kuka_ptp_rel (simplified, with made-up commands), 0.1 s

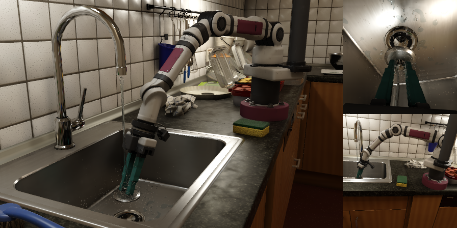R joints -22 78 57 -7 26 -6, 566 228 779, 35 14 -93, -38 93 0, 19. Camera 721 973 1164, -34 -91 -25, -94 35 0

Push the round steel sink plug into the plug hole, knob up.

GRIP(0.4)
